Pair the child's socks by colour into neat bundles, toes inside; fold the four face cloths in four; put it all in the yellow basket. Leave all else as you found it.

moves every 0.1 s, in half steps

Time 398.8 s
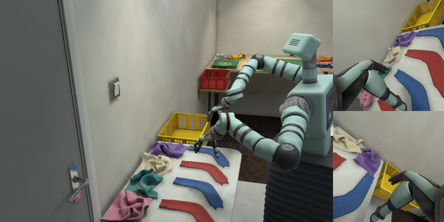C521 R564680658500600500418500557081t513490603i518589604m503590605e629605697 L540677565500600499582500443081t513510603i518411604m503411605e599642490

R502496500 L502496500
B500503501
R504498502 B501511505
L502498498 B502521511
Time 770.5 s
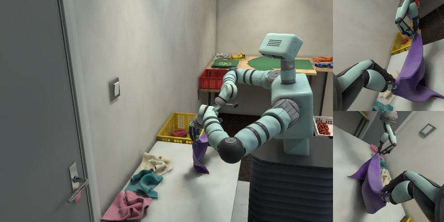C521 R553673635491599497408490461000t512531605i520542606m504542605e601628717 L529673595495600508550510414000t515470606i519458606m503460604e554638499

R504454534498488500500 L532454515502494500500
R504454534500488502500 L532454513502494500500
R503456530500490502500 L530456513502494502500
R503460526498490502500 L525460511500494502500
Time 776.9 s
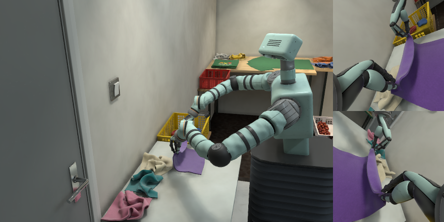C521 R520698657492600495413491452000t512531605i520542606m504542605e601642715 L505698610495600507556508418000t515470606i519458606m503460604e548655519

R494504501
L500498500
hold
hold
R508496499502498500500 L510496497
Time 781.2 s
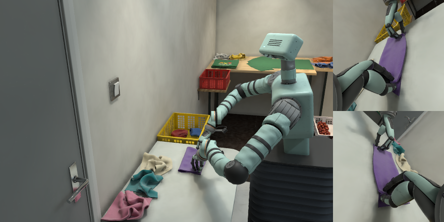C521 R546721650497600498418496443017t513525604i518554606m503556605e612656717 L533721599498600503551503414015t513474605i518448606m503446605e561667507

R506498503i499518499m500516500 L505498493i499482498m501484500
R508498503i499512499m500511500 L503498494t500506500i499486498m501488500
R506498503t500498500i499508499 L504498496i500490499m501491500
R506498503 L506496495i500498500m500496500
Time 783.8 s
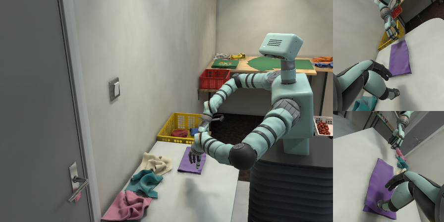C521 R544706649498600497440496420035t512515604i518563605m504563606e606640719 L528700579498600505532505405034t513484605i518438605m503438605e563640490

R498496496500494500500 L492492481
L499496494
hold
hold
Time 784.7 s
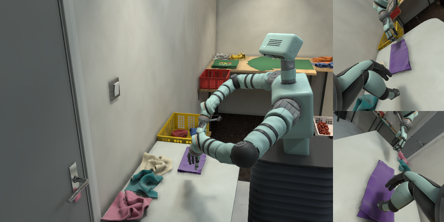C521 R541706645498600497447497415038t512514604i518565605m504565606e603640717 L526700577498600505530505405034t513484605i518438605m503438605e563638489

R476504462500482500500
R474510461500478500500
R474514461500476500500
R476518464502476500500
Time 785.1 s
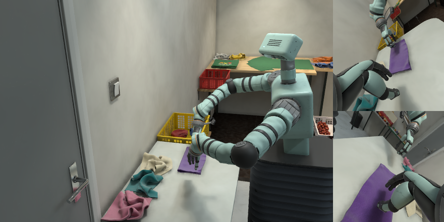C521 R535709637500600497462497407039t512514604i518565605m504565606e595644708 L526700577498600505530505405034t513484605i518438605m503438605e563638489

R481520468502476502500
R483522472500480502500
R487526475500486500500
R490530481500492502500
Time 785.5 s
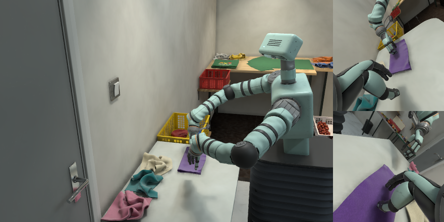C521 R531716631500600498476498403039t512514604i518565605m504565606e589651699 L526700577498600505530505405034t513484605i518438605m503438605e563638489

R493532487
R497530490
R499524494
R500512498
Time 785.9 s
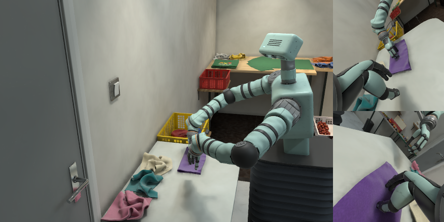C521 R530721628499600498476497403039t513512604i518564605m504564605e589655694 L526699577498600505530505405034t513484605i518438605m503438605e563638489

R502506500500500500500t500501500
hold
Rt500502500
Rt500504500i500498500m500498500
Rt500506500i500495500m500495500
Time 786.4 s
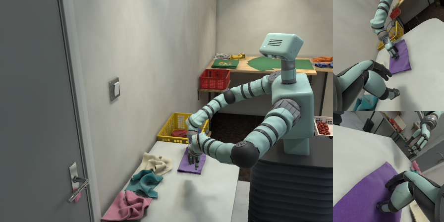C521 R530721628499600498476498403039t513512604i518564605m504564605e588655694 L526700577498600505530505405034t513484605i518438605m503438605e563639489

hold
Ri500495500m500495500
Rt500505500i500495500m500495500
Ri500495500m500495500
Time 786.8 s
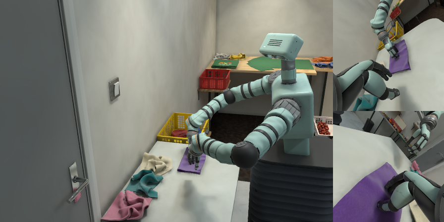C521 R529721628499600498476498403031t513515604i518558605m504558605e588655694 L526700577498600505530505405034t513484605i518438605m503438605e563639489

Rt500505500i500495500m500495500
Rt500505500i500495500m500496500
Rt500506500i500495500m500495500
Ri500495500m500496500
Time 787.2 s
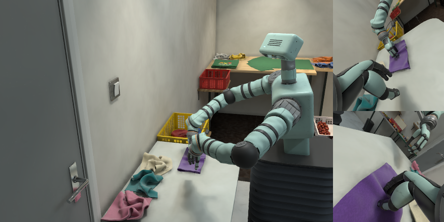C521 R529721628499600498476498403023t512517605i518553605m504553605e588655694 L526700577498600505530505405034t513484605i518438605m503438605e563639489

Rt500506500i500495500m500496500
Rt500507500i500495500m500496500
Ri500494500m500496500
Rt501508500i500494500m500496501
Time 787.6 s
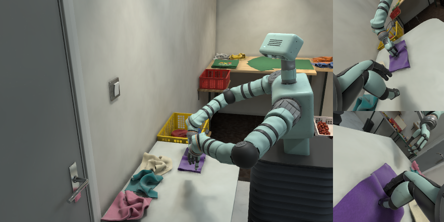C521 R529721628499600498476498403015t512520605i518548606m504548605e588655694 L526700577498600505530505405034t513484605i518438605m503438605e563639489

Rt501502499i500493499m500495500
Ri500492498m500495500
Rm500494499
Ri499498500m500494500 L502496502
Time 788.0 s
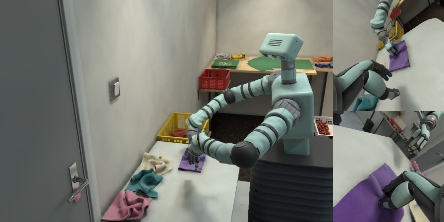C521 R529721628499600498476497403011t512519605i519542605m504544606e588655693 L526700577498600505530505405034t513484605i518438605m503438605e563639489

R505508506t501504500i499498500m500498500
Rt501512498i499493497m500498498
Rt502520496i498488495m500496497
Rt503525493i498485493m500493496
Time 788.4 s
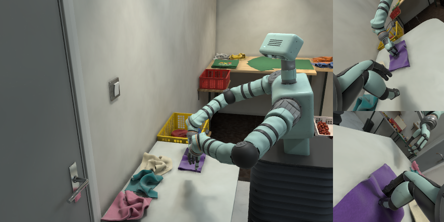C521 R529721628499600498476497403008t512521605i520540605m504542605e588655694 L526699577498600505530505405034t513484605i518438605m503438605e563638489

hold
Rt502524493m500493497
Rt503524492i497486493m501493497
hold
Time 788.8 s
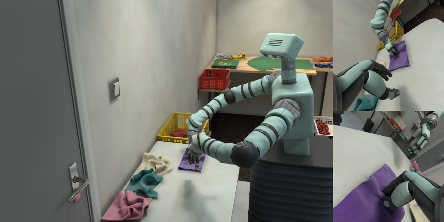C521 R530721628499600498476498403005t512522605i518539605m503541605e588655694 L527699577498600505530505405034t513484605i518438605m503438605e563638489

Rt503524492
Rt503525492m500492496
hold
hold
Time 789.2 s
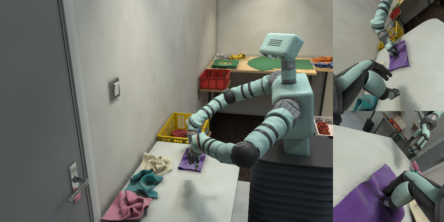C521 R530721628499600498476498403005t512522605i518539605m502540605e588655694 L527699577498600505530505405034t513484605i518438605m503438605e563638489

hold
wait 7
R502498504e498496500
R502490504e496490504
R502478502
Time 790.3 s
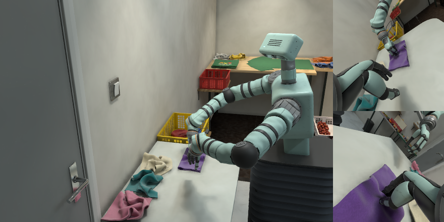C521 R529720628499600498476498403005t512523605i518539605m502540605e588654694 L526700577499600505530505405034t513484605i518438605m503438605e563638489

R504466502t503525492
R504458502m502492497
R502454502
R502454500
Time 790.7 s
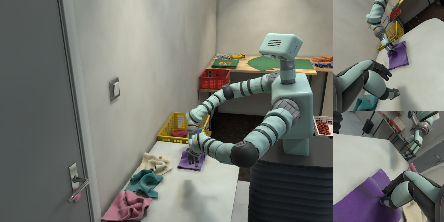C521 R530712628499600498476498403004t512523605i518539605m502540606e587649697 L526699577498600505530505405034t513484605i518438605m503438605e563638489

R502452500t503526492
R502454502t503526491m502492495
R502454502
R504454502m501491495
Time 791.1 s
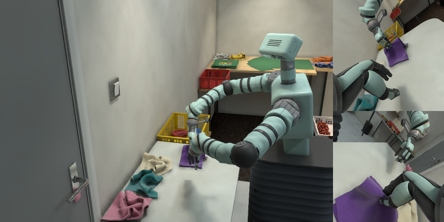C521 R529702628499600498476498403004t512523605i518539605m506540606e587643699 L526699577499600505530505405034t513484605i518438605m503438605e563638489

R504454502
R502456504
R502454504e496470504
R504454504
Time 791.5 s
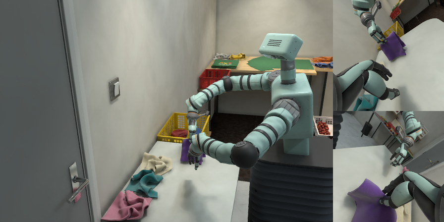C521 R530693629499600498476497403004t512523605i518539605m503540606e587637701 L526699577498600505530505405034t513484605i518438605m503438605e563638489

R504456504
R502458502
R502462502
R502470504
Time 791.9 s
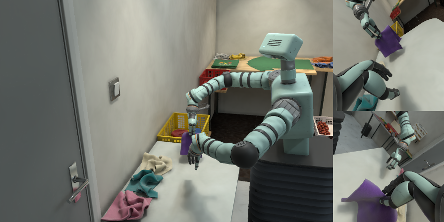C521 R530684629499600498476498403004t512523605i518539605m503540606e587632702 L526699577499600505530505405034t513484605i518438605m503438605e563638489

R502476504
R504486502
hold
hold
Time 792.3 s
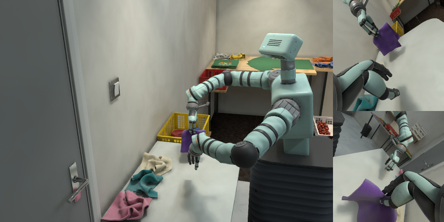C521 R530681629499600498476497403004t512523605i518539605m503540606e587630703 L526699577498600505530505405034t513484605i518438605m503438605e563638489

R502498502
hold
hold
hold
